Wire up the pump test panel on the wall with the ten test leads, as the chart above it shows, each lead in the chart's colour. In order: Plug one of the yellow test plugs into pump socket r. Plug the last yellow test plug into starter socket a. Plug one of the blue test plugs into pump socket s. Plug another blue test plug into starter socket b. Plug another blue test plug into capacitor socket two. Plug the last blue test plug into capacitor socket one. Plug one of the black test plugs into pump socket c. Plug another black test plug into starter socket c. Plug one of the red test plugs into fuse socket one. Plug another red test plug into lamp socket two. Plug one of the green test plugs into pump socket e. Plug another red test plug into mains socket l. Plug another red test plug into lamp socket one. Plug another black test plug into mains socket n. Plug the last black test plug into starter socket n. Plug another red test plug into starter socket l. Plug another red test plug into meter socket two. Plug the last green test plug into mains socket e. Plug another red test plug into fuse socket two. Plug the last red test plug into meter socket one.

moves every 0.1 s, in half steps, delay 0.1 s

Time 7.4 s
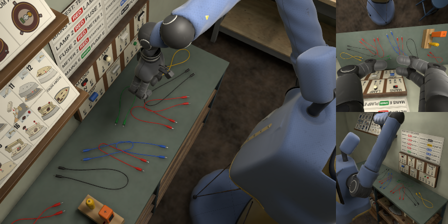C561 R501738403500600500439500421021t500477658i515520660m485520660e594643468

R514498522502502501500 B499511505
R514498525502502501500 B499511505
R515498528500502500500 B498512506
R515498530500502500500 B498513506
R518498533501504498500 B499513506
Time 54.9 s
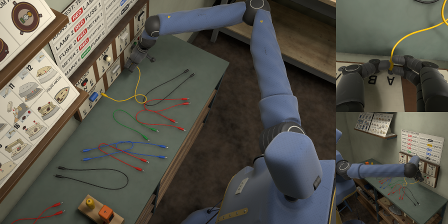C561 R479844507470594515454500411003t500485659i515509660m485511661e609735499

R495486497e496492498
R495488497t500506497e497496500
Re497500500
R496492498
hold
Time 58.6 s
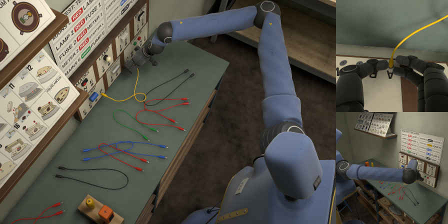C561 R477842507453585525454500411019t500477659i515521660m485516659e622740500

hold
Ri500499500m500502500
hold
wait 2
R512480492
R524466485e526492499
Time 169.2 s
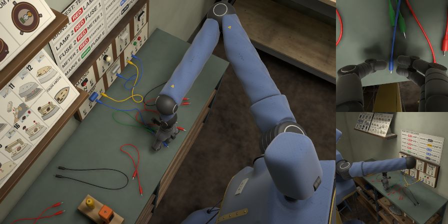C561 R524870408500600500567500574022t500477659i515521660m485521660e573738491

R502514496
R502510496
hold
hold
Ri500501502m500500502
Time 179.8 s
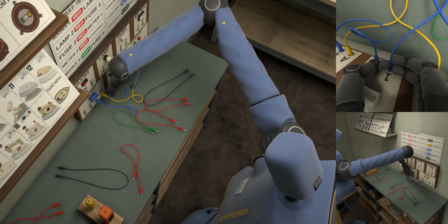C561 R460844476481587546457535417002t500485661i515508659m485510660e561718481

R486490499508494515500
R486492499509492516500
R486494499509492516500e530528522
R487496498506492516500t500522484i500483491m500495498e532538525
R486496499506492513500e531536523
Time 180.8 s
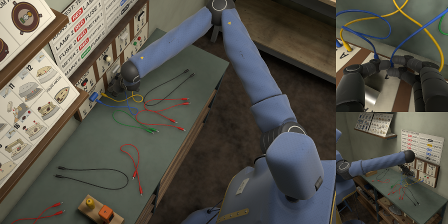C561 R459843477465578551456535417000t500486661i515509659m485499654e568725487

R487488498
R486486496502496506500
R485488498
R484492500502496506500
R483494502502496506500e509518508
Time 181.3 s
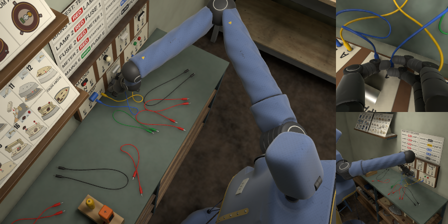C561 R459843476463577551456534417000t500486661i515509659m485499654e570725487

R481496503502496506500e516528512
R483498504e513534512
R483500504e511526509
R483500504e509522508
R483500504e507512505
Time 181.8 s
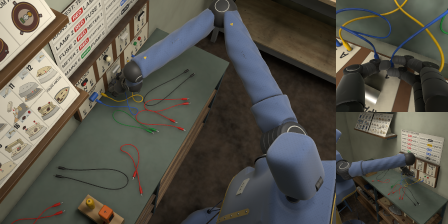C561 R459843477461576552456534417000t500486660i515509658m485499654e572730489

Re505508503
hold
R484500503501498502500
R492498499
R502498496
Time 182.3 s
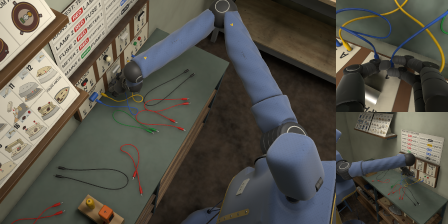C561 R459843477461576552456534417000t500486660i515509659m485499654e572731489

R503496495
hold
R500496494
hold
Rm500495498
Rt500515489i500489494m500502500
Rt500502495i500502498m500513503
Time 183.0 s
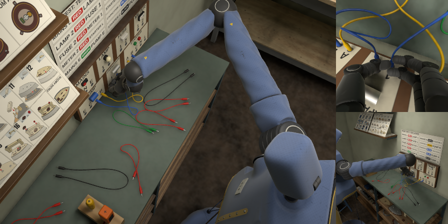C561 R460843477460576552456534417000t500487661i515510660m485499655e573731490

Rt500491499i500511500m500519504
Rt500489500i500512501m500520505
Rt500489501i500512501
Rt500496500i500505501
Rt500500499i500501500
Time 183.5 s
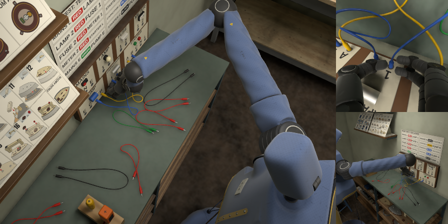C561 R459844476460576552457534417023t500476660i515522660m485520660e573731490

hold
hold
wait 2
Re509522508
Re513542512
Re517552514
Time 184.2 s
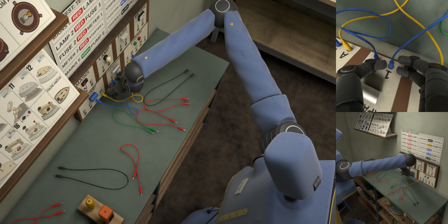C561 R459843476460576552457534416023t500477659i515522660m485522660e575734491

Re516554512
Re515552511
Re514550509
Re512548508
Re511546506
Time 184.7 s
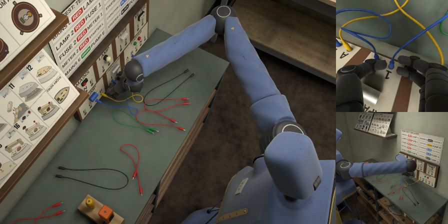C561 R459843476460576551457534416023t500477659i515522660m485522660e577746493

Re511546506
Re512548505
R502496499e512544505
Re512548505
Re511548504
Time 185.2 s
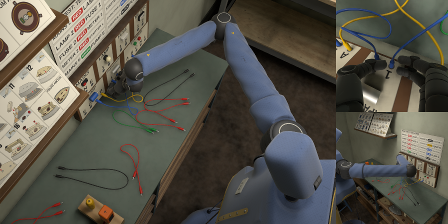C561 R460843477460576552457534416023t500477659i515522660m485522660e580758494

Re508544501
Re508542501
hold
hold
hold
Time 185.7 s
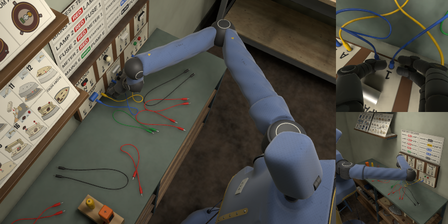C561 R460844476460576551457534416023t500477659i515522660m485522660e580764494

R509482486e501482502
R517468474e497452503
R528458465e496424501
R535460461e496412498
R536464453499500498500e492410494
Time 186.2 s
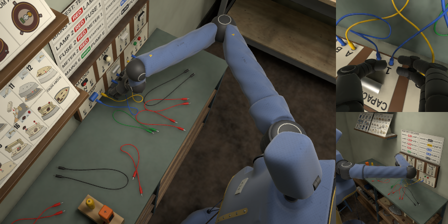C561 R464838472459575552457534416023t500477659i515522660m485522660e579750494

R531470441496500495500e477412486
R519478430495500491500e458410476
R484490418492498488500e424400455
R450502409488498486500e401412441
R432508403486498483500e398446440
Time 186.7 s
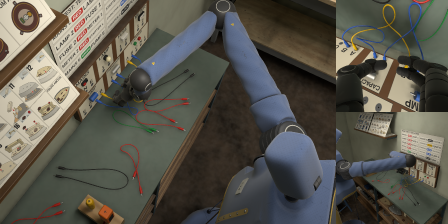C561 R466833455462579548460533414023t500477659i515522660m485522660e563725485

R432510400484496482500e402456437
R430508399484494482500e405466434
R431506396483494483500e411482434
R428510393483494483500e413478427
R428510396484492485500e416482425
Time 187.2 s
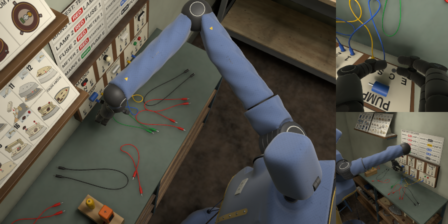C561 R448837428474590535468526409023t500477659i515522660m485522660e537716465

R426508397484492488500e422504432
R428510396483492486500e428522438
R429512397483490486500e429530437
R429510397482490489500e432530434
R429510397482490489500
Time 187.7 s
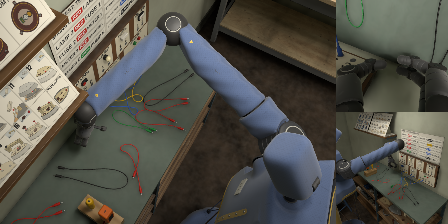C561 R428841401485597520478517404023t500477659i515522660m485522660e517719446

R430508402484490488500
R437510409485492489500
R442510415486492491500e447532430
R451508429488492492500e452524430
R456506440488492492500
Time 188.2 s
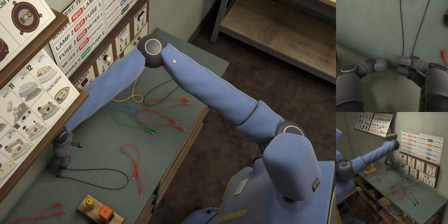C561 R411844376495600506487505401023t500477659i515522660m485522660e502725426

R459506459492494494500
R460506479495498497500
R471506494
R481504503
hold
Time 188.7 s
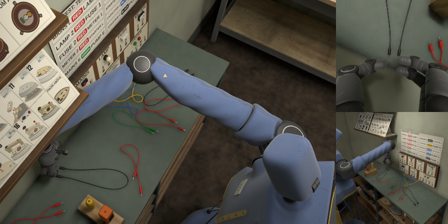C561 R402846369500600500490500401023t500477659i515522660m485522660e496730417

R497496500
R500496497500498500500
hold
hold
R504512499501502502500
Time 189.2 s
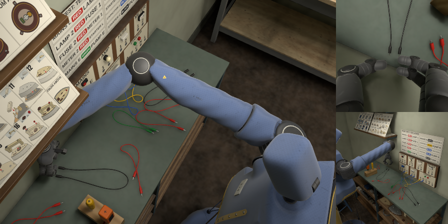C561 R401846370500600500490500400023t500477659i515522660m485522660e496730416

R508526501
R511536501500502500500
R511538501500504500500
R511540501
R513538502500502500500
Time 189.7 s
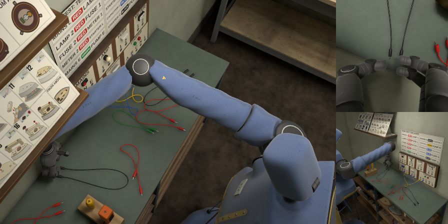C561 R403855370500600500488500401023t500477659i515522660m485522660e496736419

R513538502500504500500
R511536501e496524498
R508534501500502500500
R507530499
R505528503
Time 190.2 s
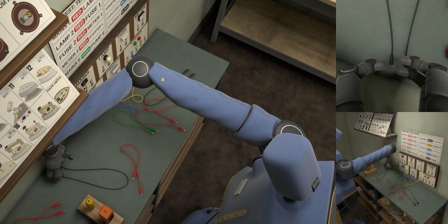C561 R405865371500600500486500401023t500477659i515522660m485522660e496741420

R504524505
R505516509
R505510512
R503508513
R502510509
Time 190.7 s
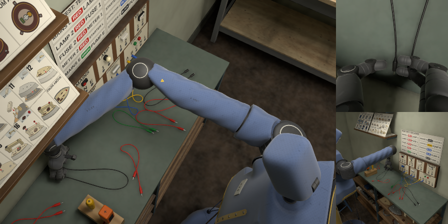C561 R406870374500600500486500401023t500477659i515522660m485522660e496744422

R502512506
R503514503m500499500
Rm500498501
hold
R503512500
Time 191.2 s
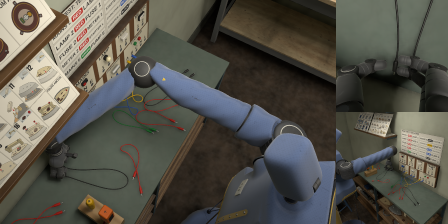C561 R406871375499600498486498401023t500477659i515522660m485522659e497745424

hold
Rm500500502
hold
Rm500503503
Rm500504503
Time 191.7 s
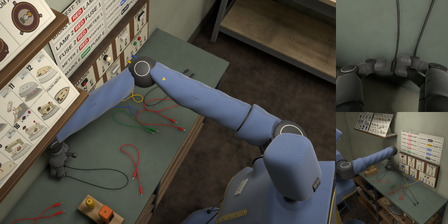C561 R406871376499600498486498401020t500477658i515522660m485518659e497745424

Rm500505503
Rm500506503
R508502493
R510498494t500499501m500507503
R509502495m500505502
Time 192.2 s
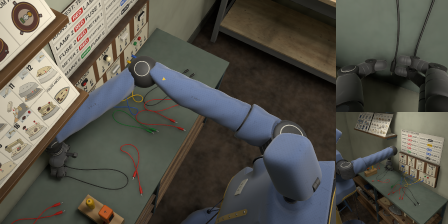C561 R406871375499600499486499401021t500477658i515522660m485521661e497745424

R506508498
hold
hold
Rm500504502
Rt500504500i500496500m500497501
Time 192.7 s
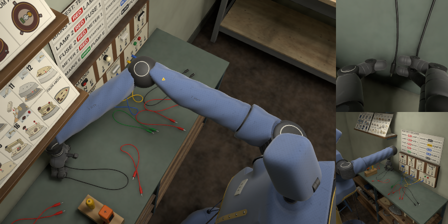C561 R407871375499600500486500401022t500477658i515522660m485522660e497745424

Rt500505500i500495500m500495500
hold
Ri500496500m500495500
Rt500502501i500496501m500495501
Rt500502501i500496501
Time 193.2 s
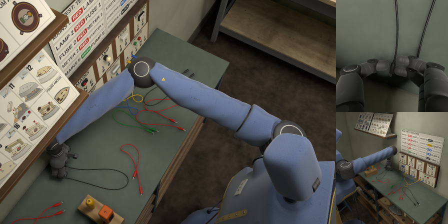C561 R407871375500600500486500401012t500482658i515516659m485516660e497745423

Rt500503501i500496501m500496501
Rt500503500i500496500m500495500
Rt500499500i500495500m500495500
Ri500495500m500501500
Ri500495500m500501500
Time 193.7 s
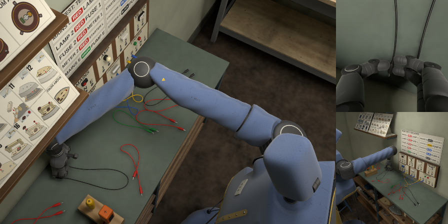C561 R407871375500600500486500401006t500483658i515512660m485511660e497745423

Ri500495500
R503506500t500501500i500499500m500499500
Rt500505499i500498499m500496499
Rt500508496i500495497m500493497
Rt500509496i500494497m500493497
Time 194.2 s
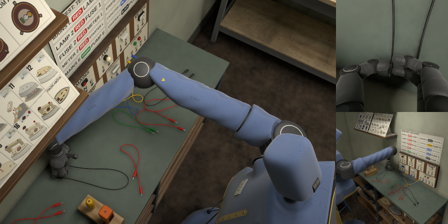C561 R407871375500600500486500401005t500483658i515510659m485512659e497745423

Rm500493497
R503498500
R503490500
R502482499
R502474499
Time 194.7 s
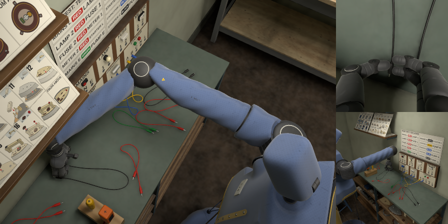C561 R407871375500600500486500401003t500485657i515510659m485511660e497744424

R503468497
R500466497
R500476497
hold
hold
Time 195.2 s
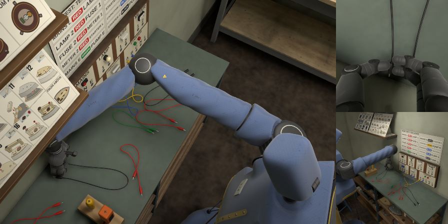C561 R407864375500600500486500401003t500485657i515510659m485511660e498741424

hold
R507480496t500509496i500492496m500492496e498488494
R513460497501502502500t500510495m500491496
R518446503i500491496
R525446513504502502500t500507497i500494497m500493497
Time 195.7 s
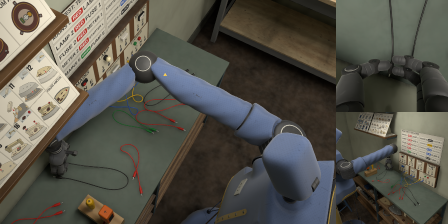C561 R409860375499600501485500401003t500485658i515510660m485511660e500736427

R531446529507504502500t500504498i500495498m500495498
R538448541510506502500t500502500i500497499m500497499
R549456553513508502500t500504499i500497499m500496499e532444531
R557464565514508504500t500504498i500496498m500496498e536430529
R564474574517508504500t500505498m500495498e541446538
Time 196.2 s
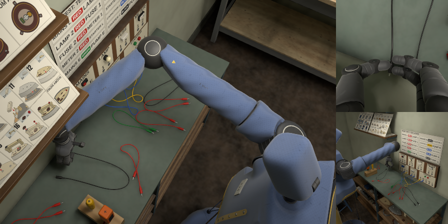C561 R418847386496600509480508402002t500485659i515509660m485510661e509721436

R572482583520510504500t500506497i500495497e544468547
R578492589521510503500m500494497e544478547
R576494590521510503500t500507496i500494497e542482545
R575494580520510501500e540484540
R573488569518510500500e533468522
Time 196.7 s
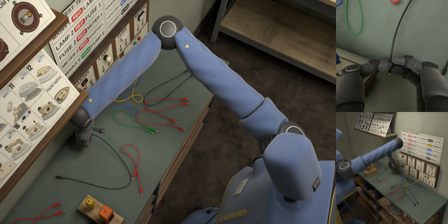C561 R437844410493596526471523407002t500485659i515509660m485510661e521713449

R573482553517508498500t500508495i500493496m500493496e525446502
R566476543516508497500e519454497
R540490542513506497500e508484501
R509508550510504496500t500509495i500492496m500492496
R485520547
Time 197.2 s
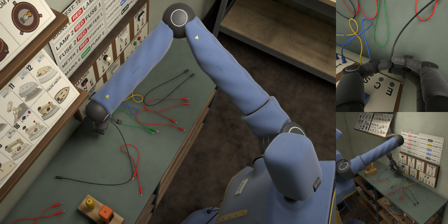C561 R452841425495592539465535413002t500485659i515509660m485510661e526705451

R475522535t500510494m500491495
R476518524t500511494i500491495m500490495
R482514516
R486508512501500502500
R491504508
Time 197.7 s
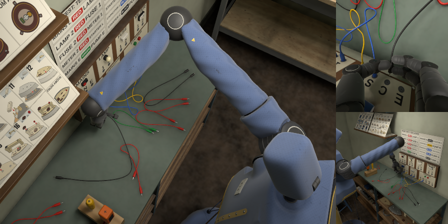C561 R447847433497592540465537414001t500485659i515508660m485510661e524710451

R495502504
hold
hold
hold
R491490502
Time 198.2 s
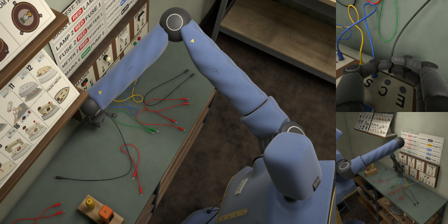C561 R446848434496591540465537414001t500485659i515508660m485510661e524710451

R482486507
R481488509e492500491
R485496507
R488498505
R491498502
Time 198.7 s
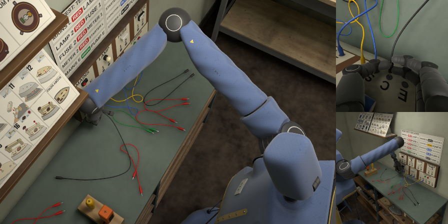C561 R442847437497592540465537414001t500485659i515508660m485510661e523710450

R490496504
R490498504
R489496502
hold
hold
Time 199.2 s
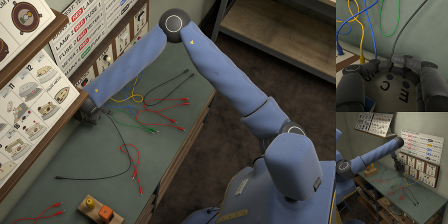C561 R441847437496591540465537414001t500485659i515509661m485510660e523710450

R494494500
hold
hold
R500496497
R503496495
R505490493
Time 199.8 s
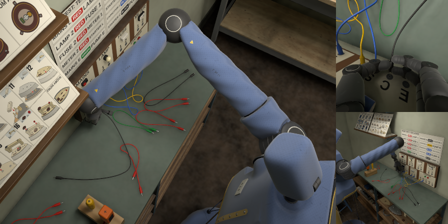C561 R441847437496591540465537414001t500485659i515508661m485510660e523710450

R502486493
R499488496
R497494500
R496496501t500512493i500490494
R496498501
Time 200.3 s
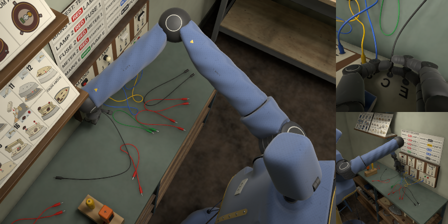C561 R441846437496592540465537414001t500485659i515508661m485510661e523710450

hold
hold
hold
hold
hold
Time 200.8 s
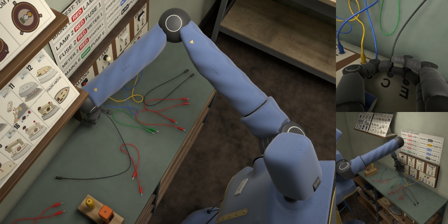C561 R441846437496591540465537414001t500485659i515508661m485510661e523710450

R497494497500502503500t500510494i500491495
R497492497500502506500t500509495i500492496m500492496
R496490495496502511500t500508495i500493496
R496488495496504517500i500494496m500493496
R496486495496506520500t500507496m500493497
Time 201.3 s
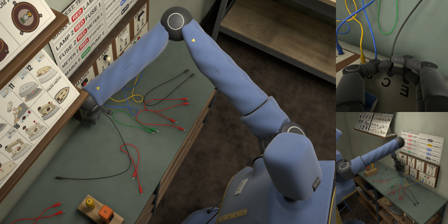C561 R440845437491592539461532414002t500485660i515508661m485510661e527710453

R496486495497504518500i500495497
R493486495496504514500m500493496
R493488495498502510500
R495490497t500507496
R495492497
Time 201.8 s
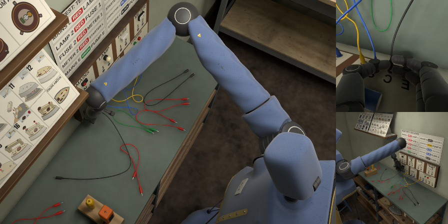C561 R440844436483591537455526414002t500484660i515508660m485510662e531710458

hold
Re497498497
hold
R497494497
hold
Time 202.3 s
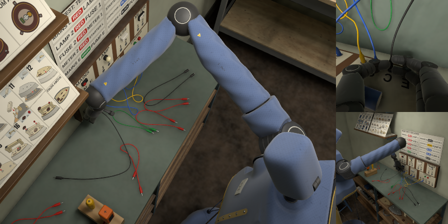C561 R439843437483591537455526414002t500484660i515508660m485510662e531709457

hold
R497494497t500509495i500494497m500493496
R495494497t500514491i500490494m500488493
R492492497500500503500t500520486i500485491m500483490
R490492495501498507500t500521485i500484490m500483489
R489490496502496511500m500482489e510512515
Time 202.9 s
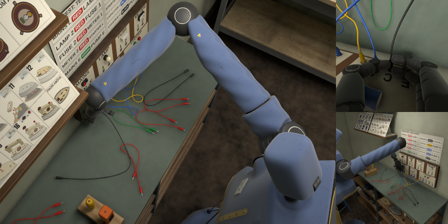C561 R439843437482591537455526415002t500484661i515507660m485510662e531709457

R487490498502496514500t500522484i500484490e517522525
R487492498503496516500e522528531
R487492498503496519500e526526533
R489492499503494519500e526522530
R492494497503494519500
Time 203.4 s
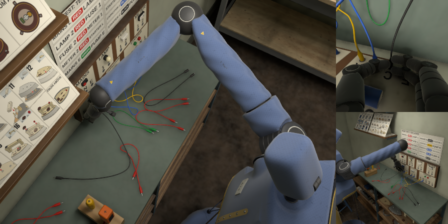C561 R437843437470588538454522414000t500485661i515508661m485498655e536714464

R490496498502496517500t500523484i500482489m500494497
R489496499502496514500
R489496499501496510500
hold
R486496499
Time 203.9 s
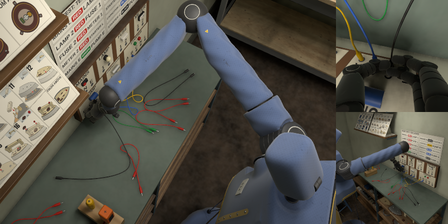C561 R437843437460584538454518413000t500485661i515508660m485497655e540716467

hold
R487496498
R495496497
R503496495
R505496496
